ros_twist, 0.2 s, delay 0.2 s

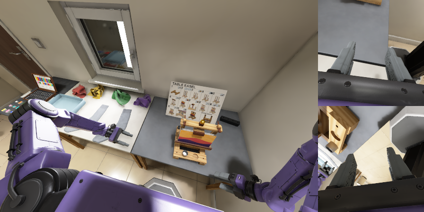R 261 -286 96, 18 61 -77, -58 -57 -59, 60. L 360 286 77, 2 -89 -45, -100 -2 0, 58. Base. Camera 125 18 788, 63 15 -76, 23 -97 0

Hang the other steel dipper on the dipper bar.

right_twist: {linear: {x: 0.168, y: -0.095, z: -0.050}, angular: {x: -0.60, y: -0.83, z: 1.06}}
right_gripper: {position: 0.060}
left_twist: {linear: {x: 0.000, y: 0.000, z: 0.000}, angular: {x: 0.00, y: 0.00, z: 0.00}}
left_gripper: {position: 0.058}
cmd_vel: {linear: {x: 0.000, y: 0.000}, angular: {z: 0.00}}
